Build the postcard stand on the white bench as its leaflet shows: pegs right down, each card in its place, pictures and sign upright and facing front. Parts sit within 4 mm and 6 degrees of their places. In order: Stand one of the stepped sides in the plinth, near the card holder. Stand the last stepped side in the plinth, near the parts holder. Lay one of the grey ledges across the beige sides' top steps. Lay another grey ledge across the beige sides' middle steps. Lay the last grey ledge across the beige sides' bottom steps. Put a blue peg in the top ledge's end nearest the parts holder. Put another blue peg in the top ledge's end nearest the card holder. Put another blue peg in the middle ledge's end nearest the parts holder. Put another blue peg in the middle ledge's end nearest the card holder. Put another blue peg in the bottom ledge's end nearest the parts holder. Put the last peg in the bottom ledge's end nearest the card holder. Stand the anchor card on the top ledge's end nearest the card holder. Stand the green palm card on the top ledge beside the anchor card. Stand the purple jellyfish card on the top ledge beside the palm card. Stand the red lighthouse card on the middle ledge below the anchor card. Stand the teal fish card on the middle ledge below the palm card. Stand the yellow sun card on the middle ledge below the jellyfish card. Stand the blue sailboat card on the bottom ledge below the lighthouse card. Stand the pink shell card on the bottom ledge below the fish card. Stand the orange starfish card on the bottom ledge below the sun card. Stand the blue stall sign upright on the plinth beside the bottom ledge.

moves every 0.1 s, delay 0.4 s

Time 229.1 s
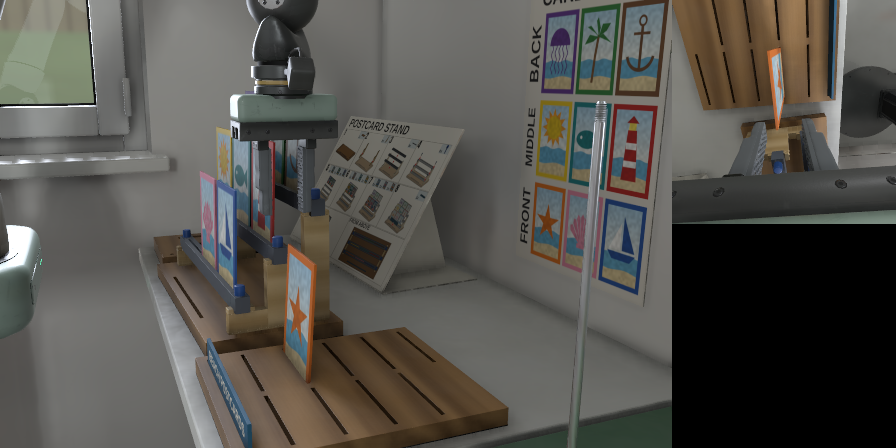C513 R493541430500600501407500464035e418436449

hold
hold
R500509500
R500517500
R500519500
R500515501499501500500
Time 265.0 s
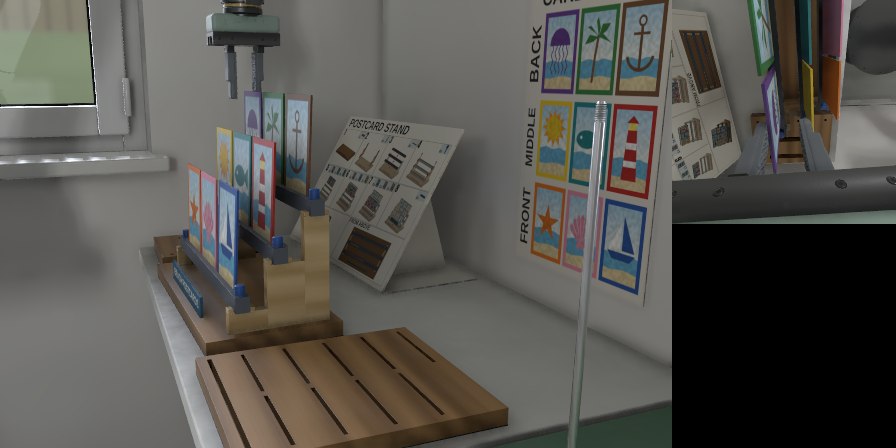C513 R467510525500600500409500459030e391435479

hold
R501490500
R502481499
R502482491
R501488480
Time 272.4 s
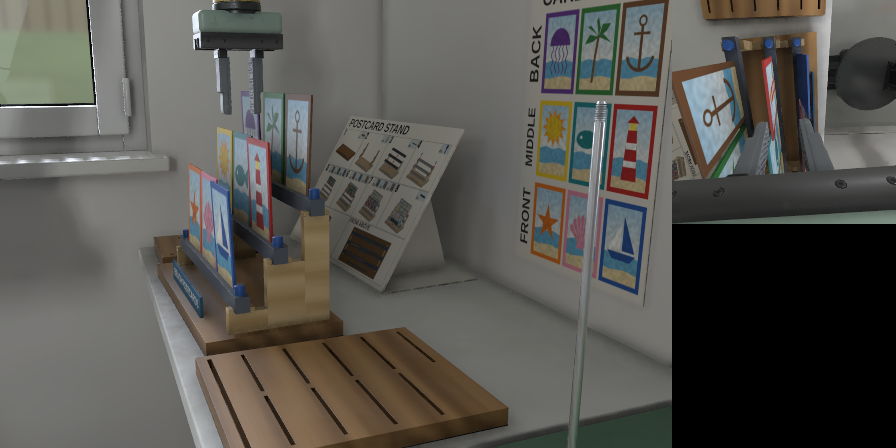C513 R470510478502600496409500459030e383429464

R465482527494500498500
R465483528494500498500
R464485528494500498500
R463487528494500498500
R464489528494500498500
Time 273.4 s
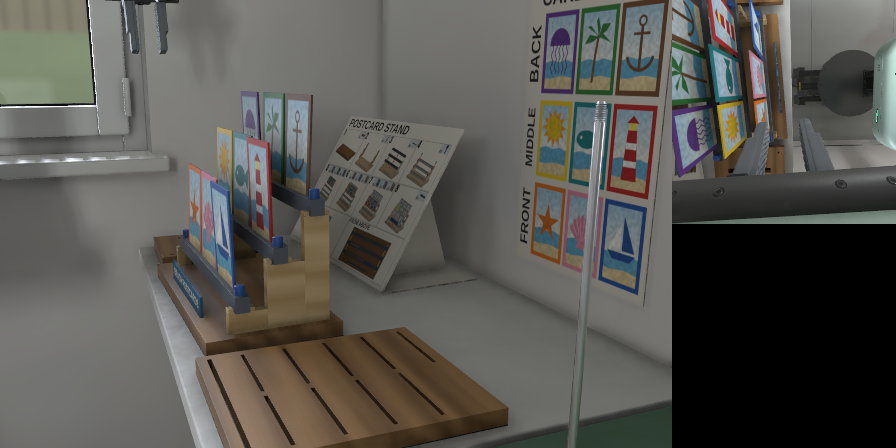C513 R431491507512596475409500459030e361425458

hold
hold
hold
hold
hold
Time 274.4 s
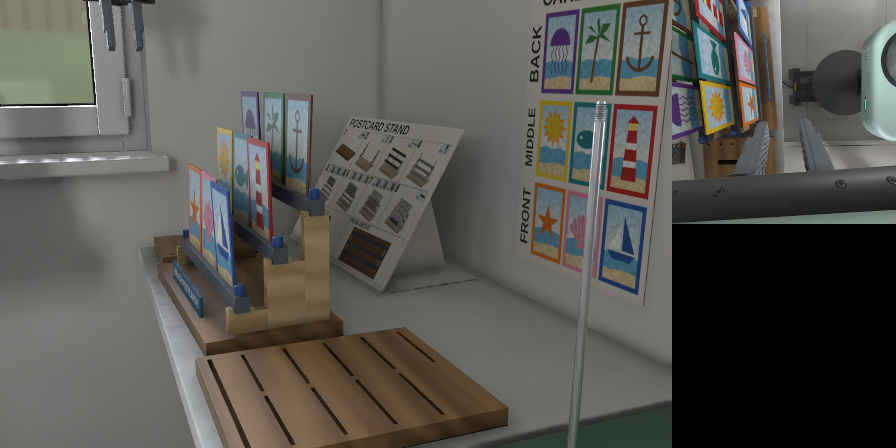C513 R423490513512595472409500459030e360425459

hold
hold
hold
hold
hold
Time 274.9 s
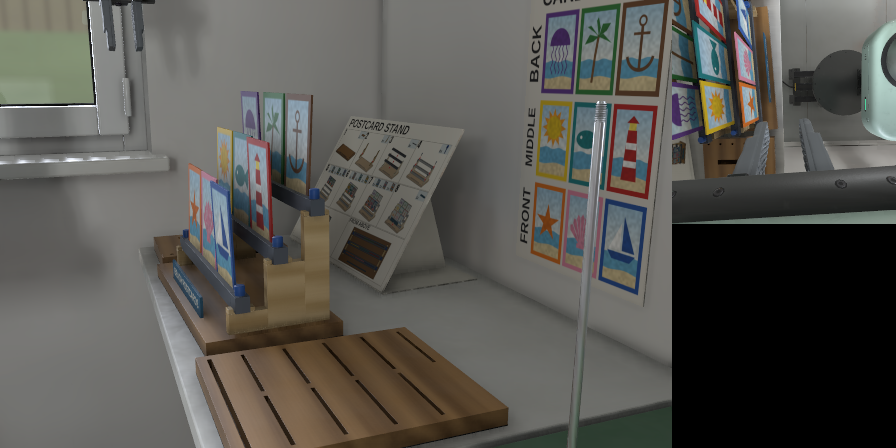C513 R423490513512595472409500459030e360425459

done
